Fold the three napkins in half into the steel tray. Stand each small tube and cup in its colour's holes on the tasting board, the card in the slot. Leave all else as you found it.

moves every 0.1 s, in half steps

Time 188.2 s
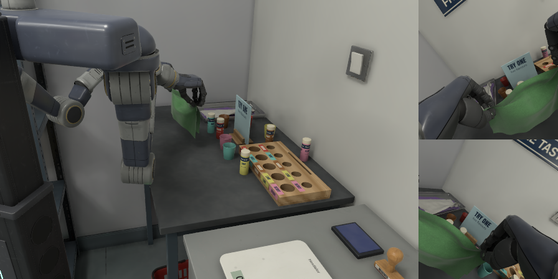C526 R495593529530592526578460549000t515533624i521545624m504545624r488547622l472549609e456618453 L468593569542591501417539460000t515462624i520448625m504448625r487453621l472451609e387597505

R519474540503484496500 L484474518497486492500
R519474542503484494500 L486474518499486492500
R517474542503484494500 L486476518499486492500
R519474544503484496500 L488476518499486490500
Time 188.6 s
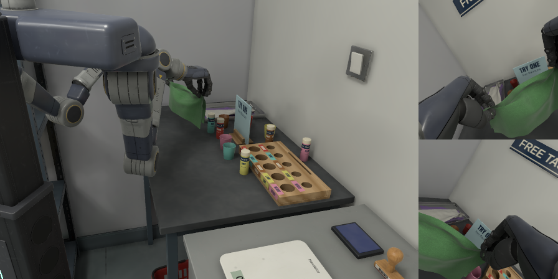C526 R499587539530590531570457557000t515534624i521545624m504545624r488547622l472549609e457615460 L465588574548588505425544451000t515462624i520448625m504448625r487453621l472451609e387597505

R524476549503484494500 L494478519499486490500
R529480557503484492500 L499480522499486490500
R529482559503486490500 L501480524501486490500
R530480561503486490500 L501482524501486490500
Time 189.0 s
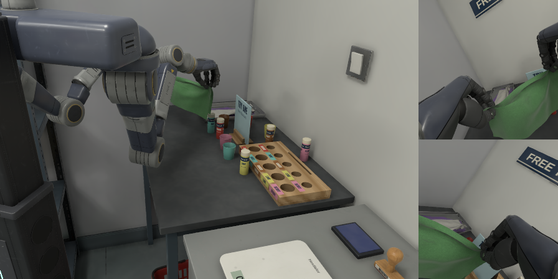C526 R505583552532588536560452564000t515534624i521545624m504545624r488547622l472549609e460612468 L465583579554584510434549443000t515462624i520448625m504448625r487453621l472451609e387597505

R528480561503486492500 L503482522501484490500
R526480561503486492500 L503480522501484490500
R526480561505486489500 L504480520503484490500
R524480562505484489500 L504480520503484490500
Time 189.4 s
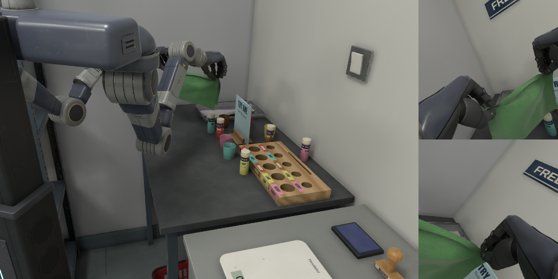C526 R512579566533585541549447569000t515534624i521545624m504545624r488547622l472549609e464606475 L467579585558579517445554436000t515462624i520448625m504448625r487453621l472451609e389596505

R522482562505484491500 L506480519503486490500
R525482559505486491500 L510482517503486490500
R530486551505490491500 L518486512503488490500
R534488544505494491500 L525490507505490491500
